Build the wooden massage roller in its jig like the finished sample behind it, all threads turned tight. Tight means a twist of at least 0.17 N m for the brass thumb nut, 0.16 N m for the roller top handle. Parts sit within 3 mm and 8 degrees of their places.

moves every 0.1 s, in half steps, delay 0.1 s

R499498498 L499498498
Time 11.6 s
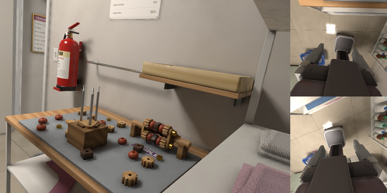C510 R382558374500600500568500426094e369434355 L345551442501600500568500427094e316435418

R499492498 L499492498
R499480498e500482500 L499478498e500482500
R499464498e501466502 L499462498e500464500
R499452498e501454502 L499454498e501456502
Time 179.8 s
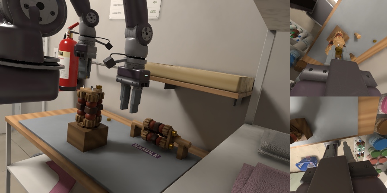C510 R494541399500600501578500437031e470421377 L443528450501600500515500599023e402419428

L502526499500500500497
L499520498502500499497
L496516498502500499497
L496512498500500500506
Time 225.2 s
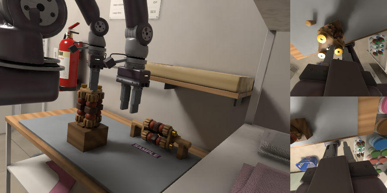C510 R494541399500600501578501437031e470420377 L455534440500600500554500416031e411425425

L498498497502380499500
L496498498500378500500
L497498499499380498500
L497498499500380500500
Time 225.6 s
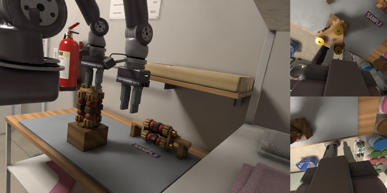C510 R494541399500600501578501437031e470420377 L455534440501600500599499487031e411425425

L497498499500378500500
L499500498500378500500
L499500498502380499500
L496498498502378499500
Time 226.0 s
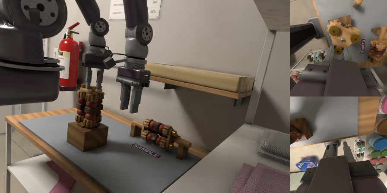C510 R494541399500600501578501437031e470420377 L455534440500600500574500567031e411425425

L496498498500378500500
L497498499500378500500
L499498498500386500500
L499498498502428499500
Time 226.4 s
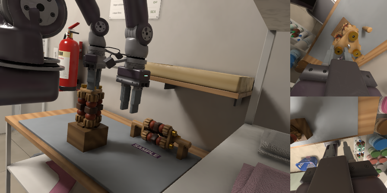C510 R494541399500600501578501437031e470420377 L455534440500600500498500600031e411425425

L497498499502472499500
hold
hold
hold
hold
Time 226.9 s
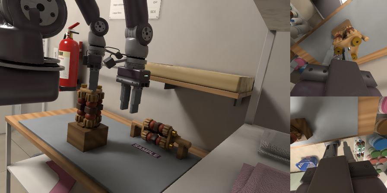C510 R494541399500600501578501437031e470420377 L455534440501600500485500599031e411425425

L499498498500506500489
L498498497500516500500
L496498498500536500500
L496498498500558500500
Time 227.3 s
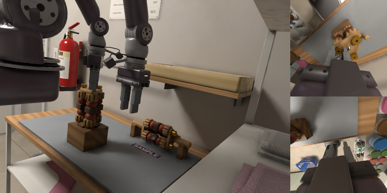C510 R494541399500600501578501437031e470420377 L455534440501600500498500600024e411425425

L497500499500586500495
L497500499500606500500
L497500499498616501500
L497500499500620500500
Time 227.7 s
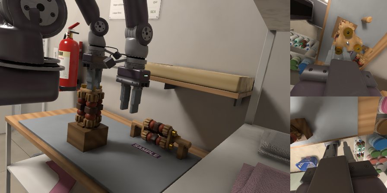C510 R494541399500600501578501437031e470420377 L455534440501600500564499577024e411425425

L497500499500620500500
L497500499500620500500
L497500499500618500500
L497500499500620500500
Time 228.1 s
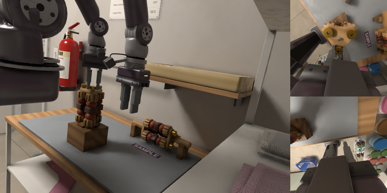C510 R494541399500600501578501437031e470420377 L455534440501600501600499502024e411425425

L500500500500620500500
L500500500500618500500
L500500500500618500500
L500500500500620500500
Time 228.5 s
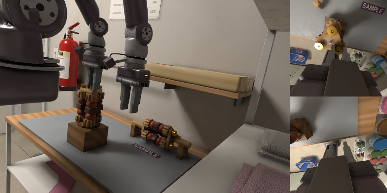C510 R494541399500600501578501437031e470420377 L455534440501600500567500426024e411425425

L499500498500620500500
L499500498500620500500
L499500498500620500500
L499500498500620500500
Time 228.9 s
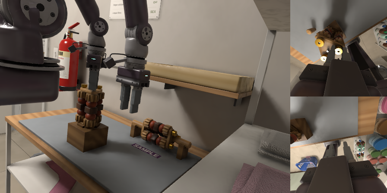C510 R494541399500600501578500437031e470420377 L455534440501600500487500401024e411425425

L499500498500618500500
L499500498500620500500
L499500498499620498500
L499500498499618498500
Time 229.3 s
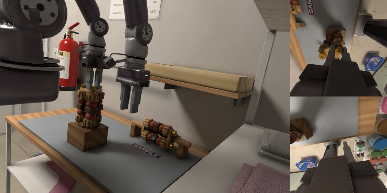C510 R494541399500600501578501437031e470420377 L455534440501600500416501445024e411425425

L499500498500618500500
L498500497500620500500
L498500497500620500500
L498500497499620498500
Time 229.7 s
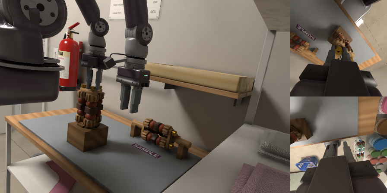C510 R494541399500600501578500437031e470420377 L455534440500600500404500527024e411425425

L499500498499620498500
L497500499499612498500
L499500498500572500500
hold
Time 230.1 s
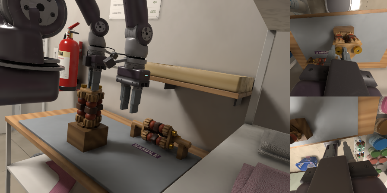C510 R494541399500600501578501437031e470420377 L455534440500600500447500585024e411425425

hold
hold
L496500498499494498510
L496500498499484498507
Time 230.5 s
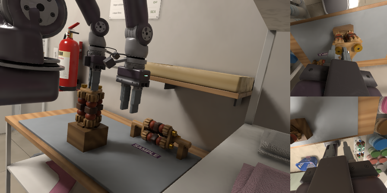C510 R494541399500600501578501437031e470420377 L455534440501600500447501585029e411425425

L499500498500464500500
L499498498500442500500
L497498499500414500500
L497498499500392500500
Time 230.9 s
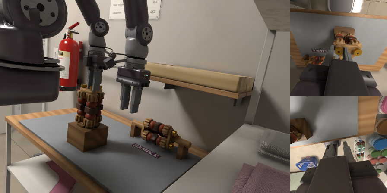C510 R494541399500600501578501437031e470420377 L455535440501600499418501557031e411425425

L497498499501382502500
L497498499501378502500
L497498499502378499500
L497498499502378499500
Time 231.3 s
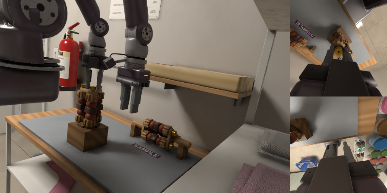C510 R494541399500600501578501437031e470420377 L455535440501600500403501475031e411425425

L496498498500378500500
L498498497500378500500
L497500499500378500500
L497500499500378500500
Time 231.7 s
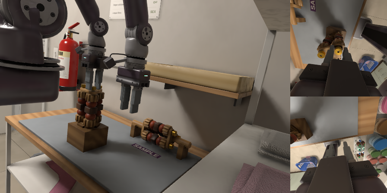C510 R494541399500600501578501437031e470420377 L455535440501600500458501409031e411425425

L497498499500378500500
L497498499500378500500
L497498499500378500500
L497498499500378500500
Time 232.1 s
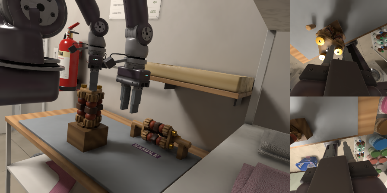C510 R494541399500600501578501437031e470420377 L455535440501600500543500410031e411425425

L497498499500380500500
L496500498500380500500
L496500498500378500500
L499498498502378499500
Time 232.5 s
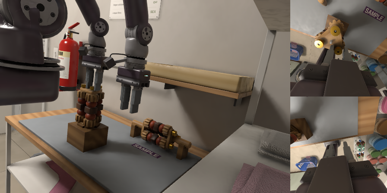C510 R494541399500600501578501437031e470420377 L455535440500600500597500475031e412425425

L499498498502378499500
L497498499500378500500
L497498499500378500500
L497498499502386499500
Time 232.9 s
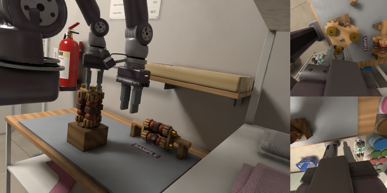C510 R494541399500600501578501437031e470420377 L455535440500600500581500558031e412425425

L497498499502426499500
L496498498
hold
hold
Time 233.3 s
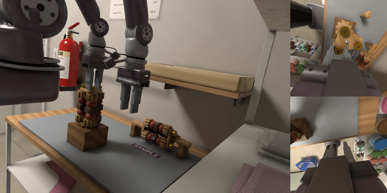C510 R494541399500600501578501437031e470420377 L455535440500600500558499581031e412425425

L497498499499506498489
L497498499499516498500
L497498499500536500500
L497498499500558500500
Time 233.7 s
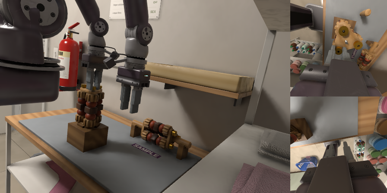C510 R494541399500600501578501437031e470420377 L455534440501600500568499573023e411425425

L497500499500586500500
L497500499500610500496
L497500499500620500500
L497500499500622500500
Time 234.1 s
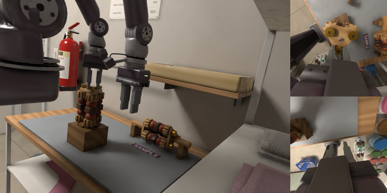C510 R494541399500600501578501437031e470420377 L455535440501600500599499511023e411425425

L497500499500622500500
L499500498500622500500
L500500500500622500500
L500500500500622500500
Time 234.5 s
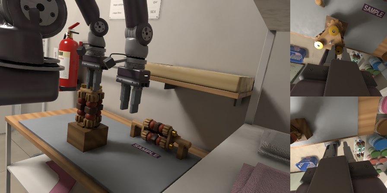C510 R494541399500600501578501437031e470420377 L455535440501600500572500430023e412425425

L499500498500624500500
L499500498500622500500
L499500498500622500500
L499500498499622498500
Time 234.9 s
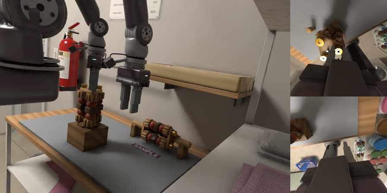C510 R494541399500600501578500437031e470420377 L455535440501600500492501400023e412425425

L499500498499624498500
L499500498500624500500
L499500498500622500500
L499500498500620500500
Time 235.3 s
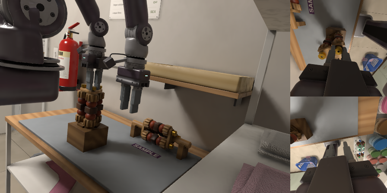C510 R494541399500600501578500437031e470420377 L455535440501600500418501443023e412425425

L499500498500622500500
L498500497500622500500
L498500497499622498500
L496500498499622498500
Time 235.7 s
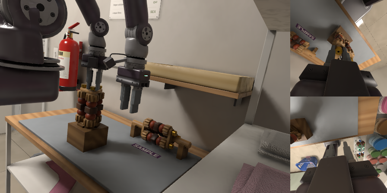C510 R494541399500600501578501437031e470420377 L455535440501600500404501526023e412425425

L497500499500622500500
L499500498500616500500
L498500497500574500500
L498500497499530498500
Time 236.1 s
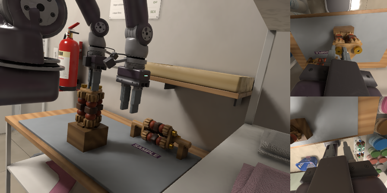C510 R494541399500600501578501437031e470420377 L455535440500600500447500585023e412425425

hold
L497500499500500500500
hold
hold
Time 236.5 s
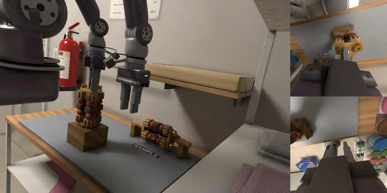C510 R494541399500600501578501437031e470420377 L455535440501600500449500586023e412425425

L498500497500494500510
L498500497500484500508
L499498498500464500500
L497498499500440500500
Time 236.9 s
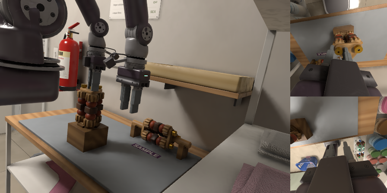C510 R494541399500600501578501437031e470420377 L455535440501600500439500579031e412425425

L497498499500412500500
L497498499500392500500
L497498499502380499500
L497498499502378499500
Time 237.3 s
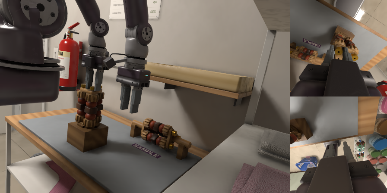C510 R494541399500600501578501437031e470420377 L455535440501600500402501519031e412425426

L499498498500378500500
L499498498500378500500
L497498499500376500500
L497498499500378500500
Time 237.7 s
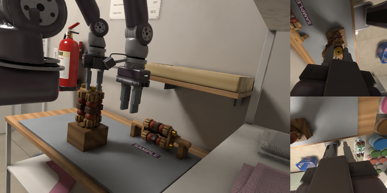C510 R494541399500600501578501437031e470420377 L455535440501600500423501436031e412425425

L497498499500378500500
L497500499500378500500
L497500499500378500500
L497498499500378500500
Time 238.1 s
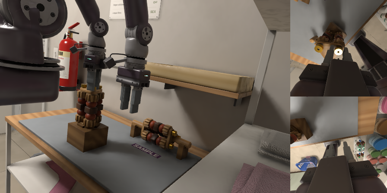C510 R494541399500600501578501437031e470420377 L455535440501600500500500400031e412425425

L499498498500376500500
L496498498500378500500
L496498498500378500500
L497498499500378500500
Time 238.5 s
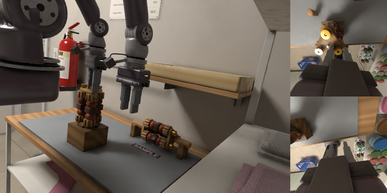C510 R494541399500600501578501437031e470420377 L455535440501600500577500436031e412425425

L497498499500378500500
L497498499500378500500
L497498499502378499500
L499500498502378499500
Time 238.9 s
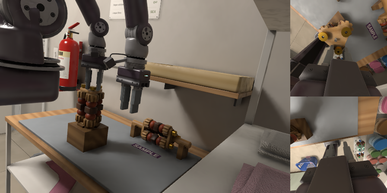C510 R494541399500600501578501437031e470420377 L455535440501600500598499519031e412425425

L498500497500378500500
L497498499500386500500
L497498499500428500500
L497498499500472500500
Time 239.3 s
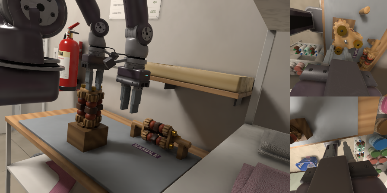C510 R494541399500600501578501437031e470420377 L455535440500600500559500581031e412425426

hold
hold
L496498498500506500489
L496498498500514500500
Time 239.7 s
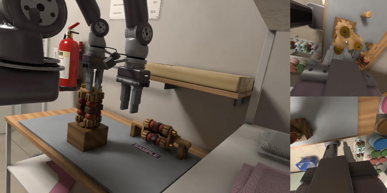C510 R494541399500600501578501437031e470420377 L455535440500600500559500581024e412425426

L497498499500536500500
L497498499500560500500
L497498499499588498495
L497498499499608498500
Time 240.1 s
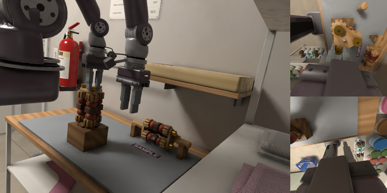C510 R494541399500600501578501437031e470420377 L455535440500600500586500551024e412425425

L497498499500618500500
L497498499500622500500
L497498499500622500500
L499498498500622500500
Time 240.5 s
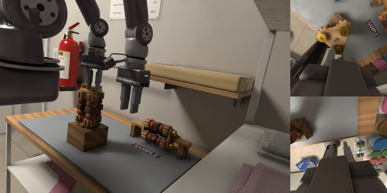C510 R494541399500600501578501437031e470420377 L455535440501600500595500468024e412425425

L499498498500622500500
L500498500500622500500
L499500498499622498500
L497500499499622498500
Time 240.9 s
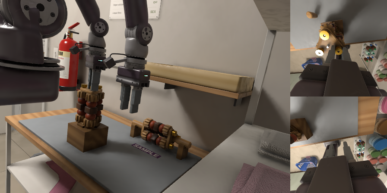C510 R494541399500600501578501437031e470420377 L455535440501600500536500407024e412425425

L497498499500622500500
L497498499500622500500
L499498498500622500500
L499500498500622500500
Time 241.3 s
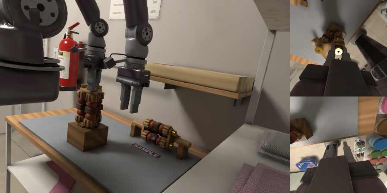C510 R494541399500600501578501437031e470420377 L455535440501600500451500413024e412425426

L499500498500622500500
L497500499499622498500
L497500499499622498500
L496500498500622500500
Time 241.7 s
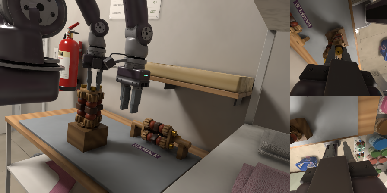C510 R494541399500600501578501437031e470420377 L455535440501600500402501483024e412425426

L496500498502620499500
L496500498500622500500
L496500498500622500500
L497500499500614500500
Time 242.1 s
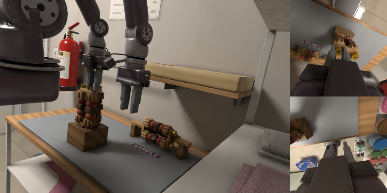C510 R494541399500600501578501437031e470420377 L455535440501600500423500564024e412425425

L497500499500574500500
hold
hold
hold
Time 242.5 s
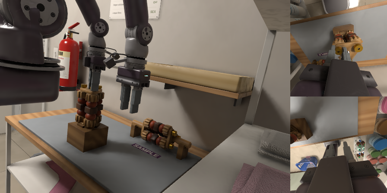C510 R494541399500600501578501437031e470420377 L455535440501600500448500585024e412425425

L496498498500494500510
L496498498500486500507
L497498499499464498500
L498498501499440498500
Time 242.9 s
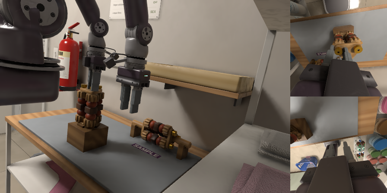C510 R494541399500600501578501437031e470420377 L455535440501600500438501578031e412425425

L498498501500412500500
L499498498500392500500
L499500498500382500500
L497500499500380500500
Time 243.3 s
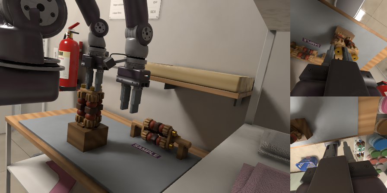C510 R494541399500600501578501437031e470420377 L455535440501600500402501518031e412425426

L497498499500378500500
L496498498500380500500
L496498498500378500500
L497498499500378500500
